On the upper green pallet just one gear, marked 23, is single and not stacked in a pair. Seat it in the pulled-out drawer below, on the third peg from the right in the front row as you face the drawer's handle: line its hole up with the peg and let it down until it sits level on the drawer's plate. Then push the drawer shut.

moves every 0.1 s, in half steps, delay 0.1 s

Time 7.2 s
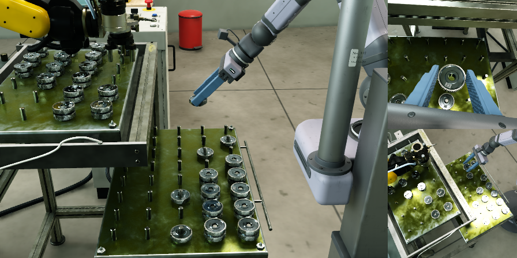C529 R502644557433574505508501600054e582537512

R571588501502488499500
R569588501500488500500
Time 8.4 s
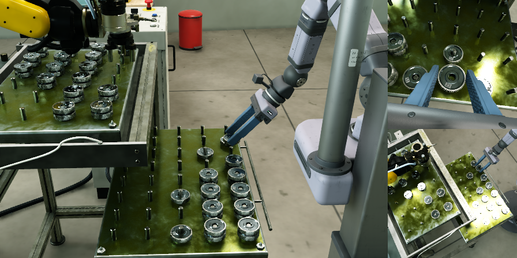C529 R525674558433574497496500600054e585551531

R500520500
R500518500
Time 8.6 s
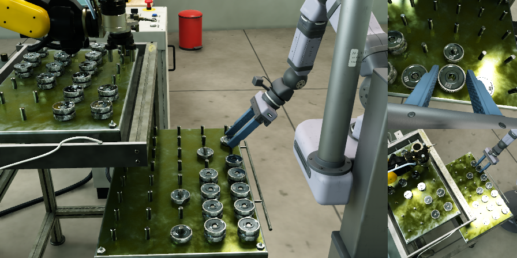C529 R525677558433574497496500600054e584553533

R500520500
R500520500
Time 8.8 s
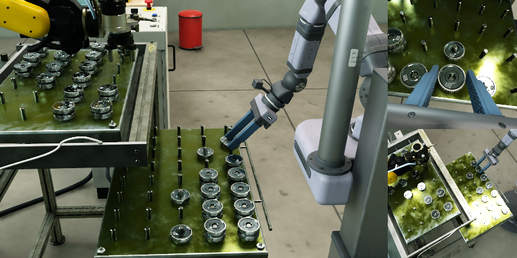C529 R525679558433574497496500600054e584555534

R502526499
R500528500
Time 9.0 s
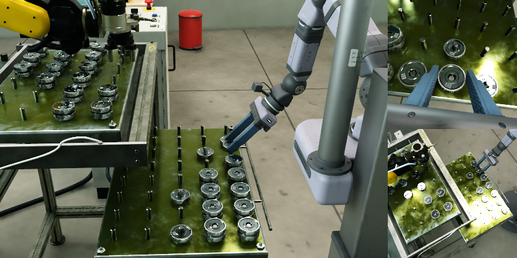C529 R525682558433574497496500600054e583557536

R500528500
R500522500
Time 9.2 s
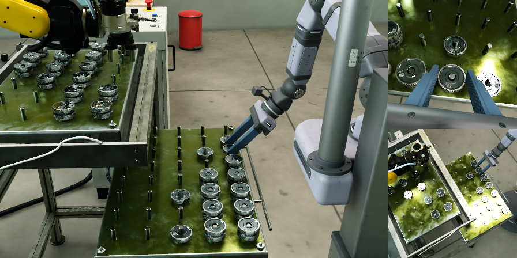C529 R525684558433574497496500600054e583559537

R502512499
hold
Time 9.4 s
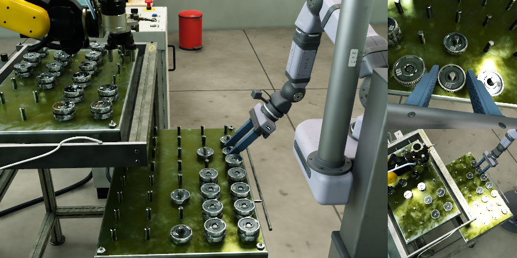C529 R525686558432574497496500600054e582561538

hold
hold
R500502500500498500510
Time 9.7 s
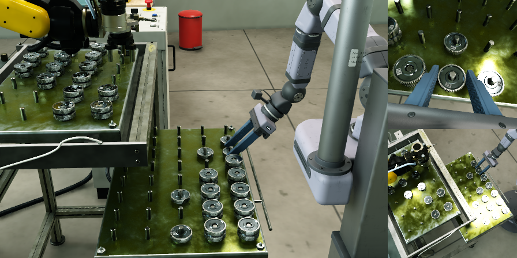C529 R525686558432574497496500600054e582561538

hold
R500502500500500500500
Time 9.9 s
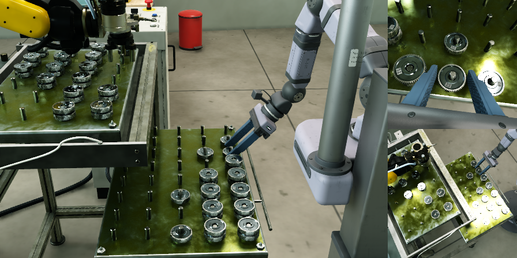C529 R525687558432574497495500600064e582561538

hold
R504496499
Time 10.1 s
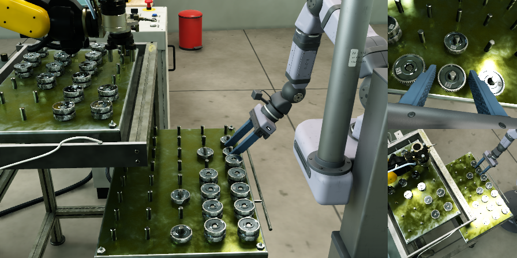C529 R525687558432574497495500600064e582562538

R511486500
R520474501
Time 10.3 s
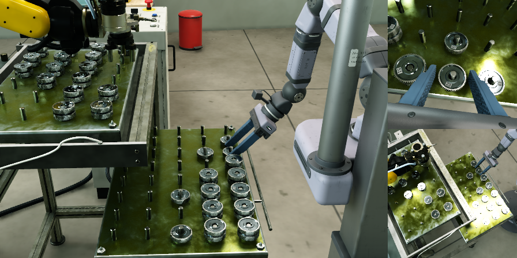C529 R526685558432574497495500600064e583560538

R529466502
R542468503500500496485
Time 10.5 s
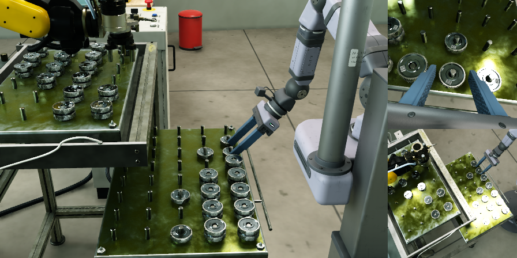C529 R529682558432574497495500600064e586557537

R559478503499500487500
R568494504499498481470
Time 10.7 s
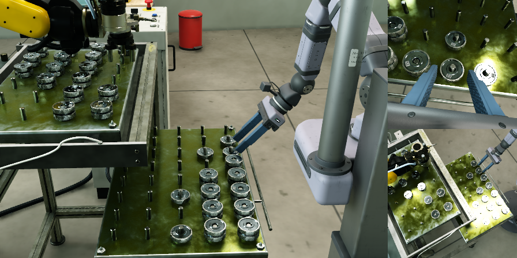C529 R535679558435576497495500600049e589553535

R570512503500498478500
R561530502500500478485
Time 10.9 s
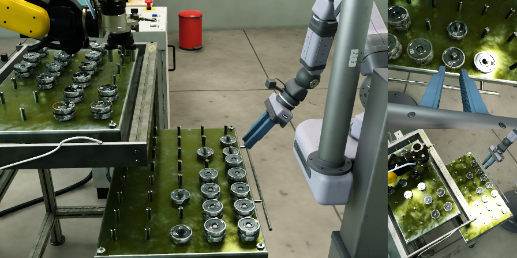C529 R543680559442581497495500600029e592552534

R544546503500500483500
R526560501500500489493
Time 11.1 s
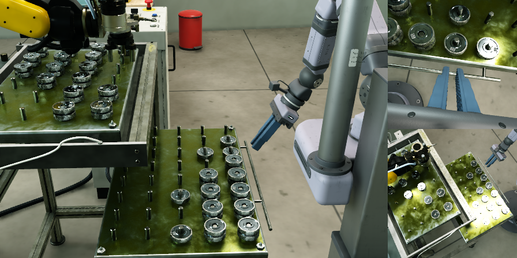C529 R547683559446584497495500600014e592552534

R510572498502500493500
R500566500500500496495
